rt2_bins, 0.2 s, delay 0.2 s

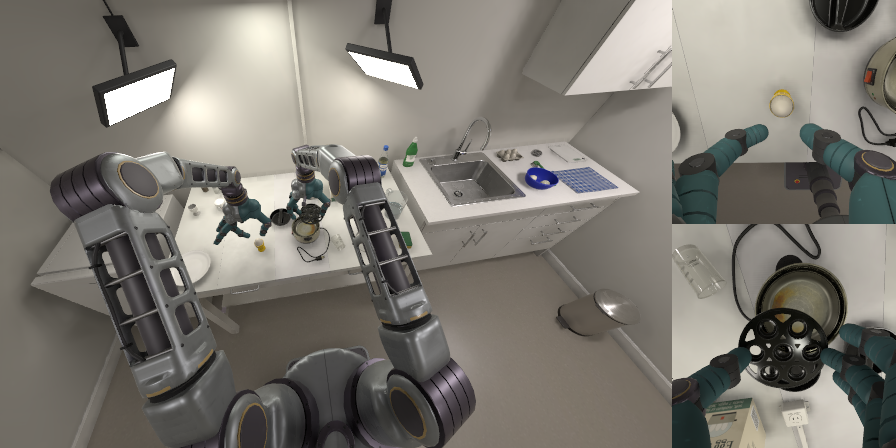R 867 -20 144, 1 -1 -100, 23 97 -1, 99, tips 0 -62 232, 37 88 234, 0 65 235, -37 88 234. L 758 267 159, 0 -1 -100, -1 -100 1, 44, tips 0 37 232, 37 -164 206, 0 -35 234, -37 -164 206. Camera 54 -11 1042, 61 -11 -78, -17 -98 0

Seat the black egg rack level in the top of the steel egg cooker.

0 126 135 128 128 128 128 149 128 128 128 128 128 128 128 128 128 128 128 128 128 128 128 128 128 128 200 128 128 128 128 128 128 128 128 128 128 128 128
